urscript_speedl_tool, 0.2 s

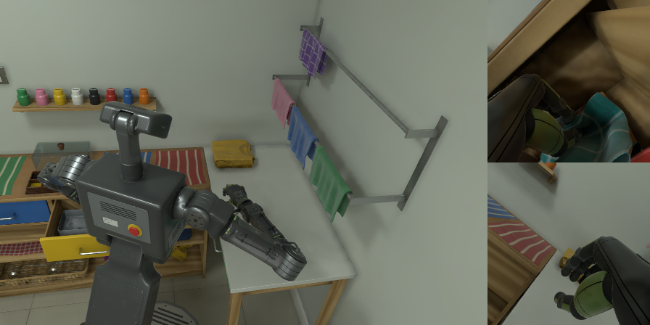R 31 1072 1145, -24 81 54, -33 -59 74, 23, tips 15 28 125, 21 66 125, 4 66 125, -13 66 122, -28 69 110. L -501 1346 1296, -6 93 37, 13 38 -92, 0, tips 15 -30 124, 22 -45 124, 4 -46 125, -13 -47 122, -28 -49 109. Base. Camera 1383, 6 60 79, 100 -10 0

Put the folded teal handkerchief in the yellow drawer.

speedl(in_tool([-0.001, 0.001, 0.001, 0.00, 0.00, 0.00]), a=5) # right
rq_move(193) # right
set_thumb([0.000, 0.000, 0.000]) # right
set_index([0.000, 0.000, 0.000]) # right
set_middle([0.000, 0.000, 0.000]) # right
set_ring([0.000, 0.000, 0.000]) # right
set_little([0.000, 0.000, 0.000]) # right
speedl(in_tool([-0.002, -0.021, 0.013, 0.07, 0.00, 0.00]), a=5) # left
rq_move(255) # left
set_thumb([0.000, 0.000, 0.000]) # left
set_index([0.000, 0.000, 0.000]) # left
set_middle([0.000, 0.000, 0.000]) # left
set_ring([0.000, 0.000, 0.000]) # left
set_little([0.000, 0.000, 0.000]) # left
set_base([0.000, 0.000, 0.00])
